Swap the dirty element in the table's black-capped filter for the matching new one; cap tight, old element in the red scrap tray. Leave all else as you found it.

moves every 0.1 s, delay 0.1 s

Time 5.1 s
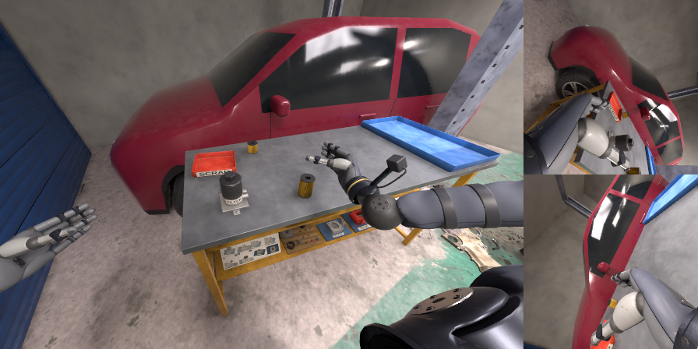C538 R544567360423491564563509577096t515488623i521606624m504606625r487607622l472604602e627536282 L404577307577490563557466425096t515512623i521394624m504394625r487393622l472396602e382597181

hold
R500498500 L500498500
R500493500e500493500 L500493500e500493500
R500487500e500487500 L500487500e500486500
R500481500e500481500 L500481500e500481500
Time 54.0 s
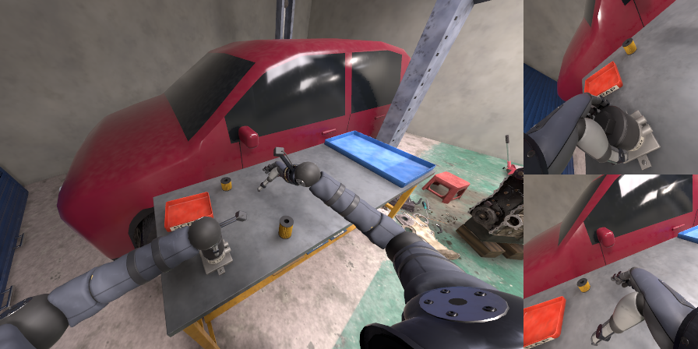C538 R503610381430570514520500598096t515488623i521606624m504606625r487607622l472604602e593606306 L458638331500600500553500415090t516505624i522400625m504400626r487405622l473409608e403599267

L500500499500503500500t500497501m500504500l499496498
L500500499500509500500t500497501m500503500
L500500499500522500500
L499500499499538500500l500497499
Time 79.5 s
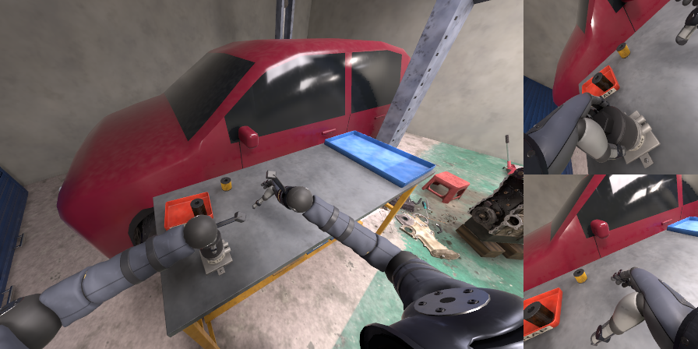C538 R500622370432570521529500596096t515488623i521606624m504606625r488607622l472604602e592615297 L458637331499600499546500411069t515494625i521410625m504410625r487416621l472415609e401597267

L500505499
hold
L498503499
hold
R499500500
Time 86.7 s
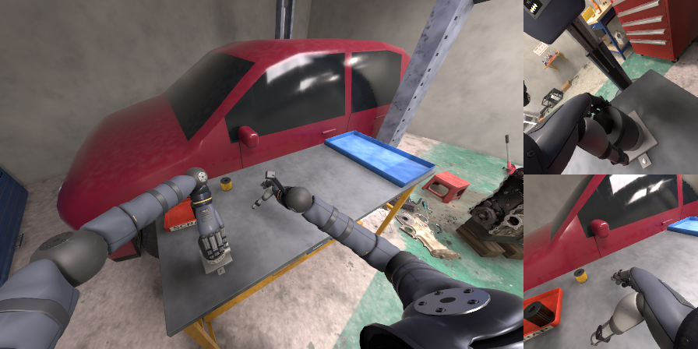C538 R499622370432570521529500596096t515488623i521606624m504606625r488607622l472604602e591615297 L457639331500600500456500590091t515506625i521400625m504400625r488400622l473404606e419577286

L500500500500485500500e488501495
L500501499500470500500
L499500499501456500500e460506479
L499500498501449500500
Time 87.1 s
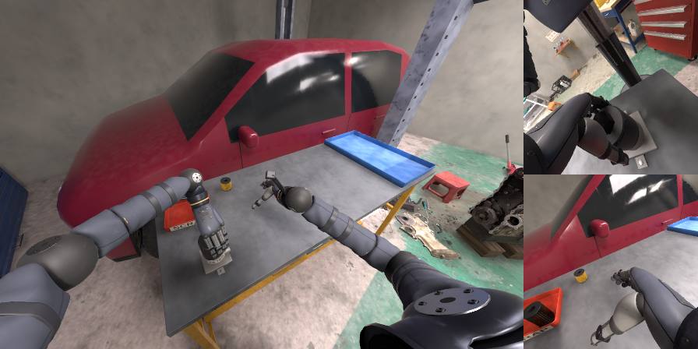C538 R499622370432570521529500596096t515488623i521606624m504606625r488607622l472604602e591615297 L457639331499600500429500571091t515506625i521400625m504400625r488400622l473404606e408579280

L500499498500447500500
L501499499500447499500e459502466
L501499499501449499500
L501500499501453500500
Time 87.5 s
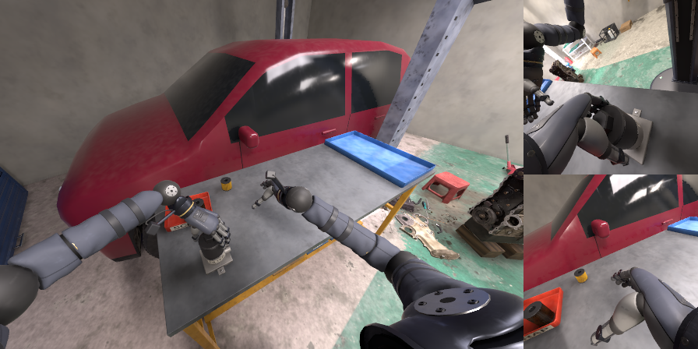C538 R499622370432570521529499596096t515488623i521606624m504606625r488607622l472604602e591615297 L457639331499600500400499500091t515506625i521400625m504400625r488400622l473404606e391580267

L501500499500457499500
L502499500500460499500
L502500500500462500500
L501500500500464500500
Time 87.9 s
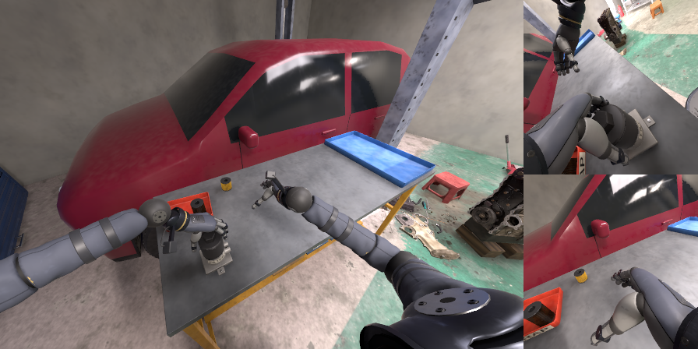C538 R499622370432570521529499596096t515488623i522606624m504606625r488607622l472604602e591615298 L458639331499600499415499447091t515506625i521400625m504400625r488400622l473404606e385578261

L501500500500463500500
L501500500500460500500
L501500501501458500500
L500500502501454500500
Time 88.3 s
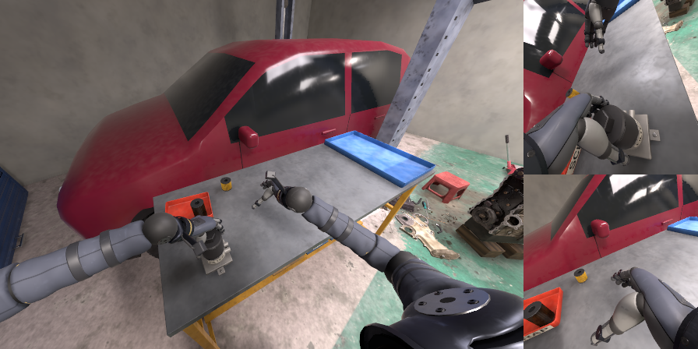C538 R499622370432570521529500596096t515488623i522606624m504606625r488607622l472604602e591615297 L458639330500600499457499410091t515506625i521400625m504400625r488400622l473404606e385580259

L501500502500449501500
L501500502500447501500
L501500501500451501500
L500500500500469501500
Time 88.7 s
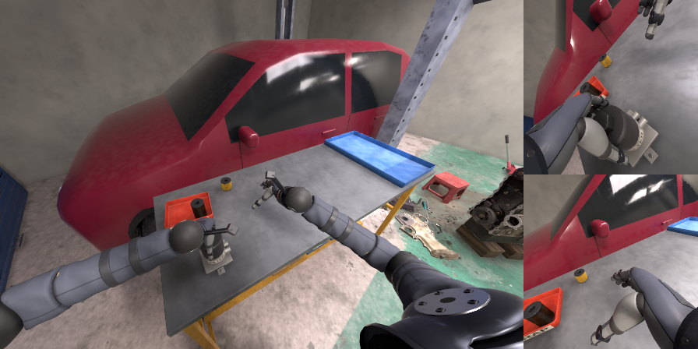C538 R499622370432570521529499596096t515488623i521606624m504606625r488607622l472604602e591615297 L458639331500600500528500404091t515506625i521400625m504400625r488400622l473404606e395590265

hold
hold
Lt500497500i500504500m500504500r500504500l500505502
Lt500489500i500512500m500512500r500512500l500512503
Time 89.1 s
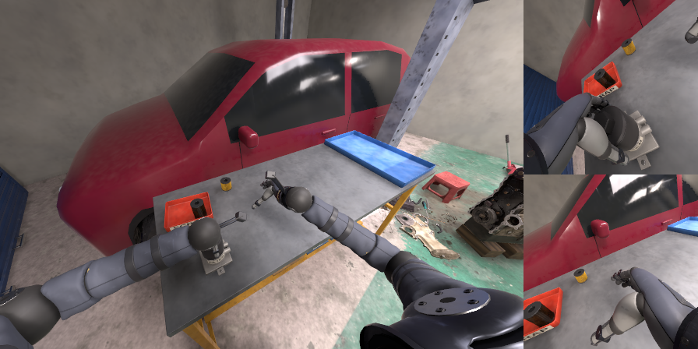C538 R499622370432570521529500596096t515488623i521606624m504606625r488607622l472604602e591615297 L458639331500600500553500415091t515506625i521400625m504400625r488400622l473404606e401594269

Lt500489500i500512500m500512500l500510502
L500500500500499500500t500490500i500511500m500512500r500511500l499504500
Lt500501500i500501500m501500500r500505500l499496499
Lt501481500i499510500m500504499
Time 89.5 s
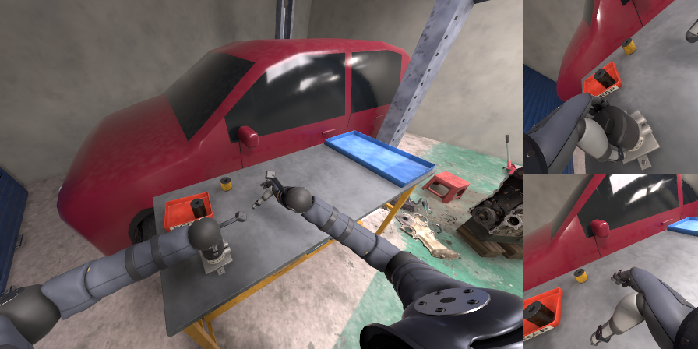C538 R499622370432570521529500596096t515488623i521606624m504606625r488607622l472604602e591615297 L458639331499600500553500415073t515498625i521410625m504410625r488412622l474418611e401594269

L501499499t503459495i499520500m500509499
Lt504444486i499530497m500515498
Lt504447487m500516498
Lt505447485i499533495m501519497r500502500l500500499
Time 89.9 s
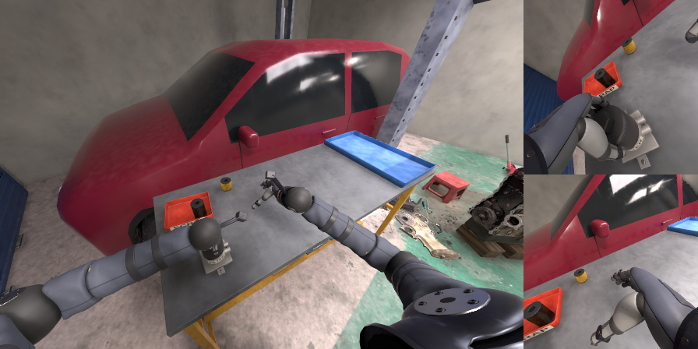C538 R499622370432570521529500596096t515488623i521606624m504606625r488607622l472604602e591615297 L458639331500600500553500415070t515494625i522409626m504409625r488414622l473414610e402594269

L499499501500502500500
L499499500500511500500e489492496
L499499500500523500500r500507499
L499499500500538500500
